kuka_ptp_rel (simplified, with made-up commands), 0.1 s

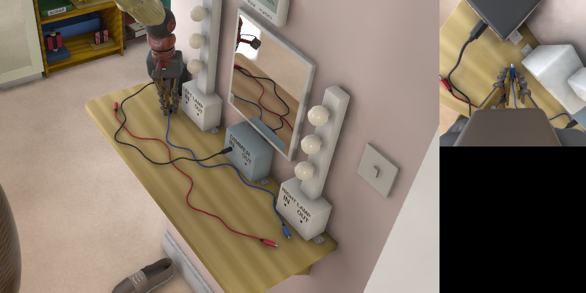R joints 2 48 27 63 -9 38 -25, 756 -50 950, 7 -10 -99, 50 -86 12, 11. Torso joints 412. Base. Camera -221 -862 1990, 61 40 -68, 60 -80 8

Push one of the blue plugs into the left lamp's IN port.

PTP_REL {A1 -0.51, A2 -1.05, A3 0.23, A4 0.59, A5 -1.41, A6 0.89, A7 5.27}
GRIP(0.4)
